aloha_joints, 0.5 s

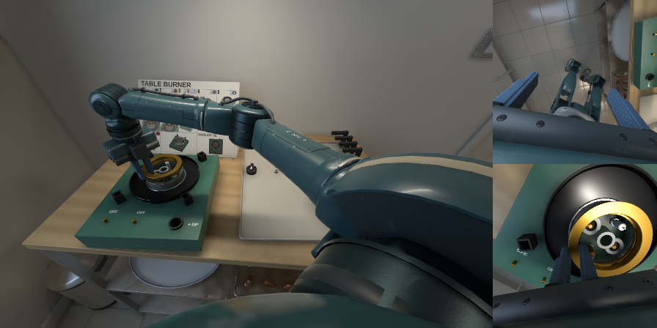R joints 84 15 -77 62 79 -98 35, 576 -93 975, 0 0 -100, 18 -98 0, 14. L joints 155 57 -116 116 -47 104 -104, 310 251 1210, 0 0 -100, 34 -94 0, 110. Torso joints 397. Base. Head -41 40. Camera 94 -56 1334, 58 -50 -64, -65 -76 0
[2.711, 1.001, -2.029, 2.022, -0.828, 1.811, -1.823, 1.00, 1.472, 0.266, -1.338, 1.086, 1.387, -1.703, 0.615, 0.13, 0.397, 0.000, 0.000, 0.000, -0.713, 0.697]

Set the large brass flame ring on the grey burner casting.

[2.711, 1.001, -2.029, 2.022, -0.828, 1.811, -1.823, 1.00, 1.446, 0.267, -1.347, 1.087, 1.366, -1.677, 0.614, 0.00, 0.397, 0.000, 0.000, 0.000, -0.713, 0.697]
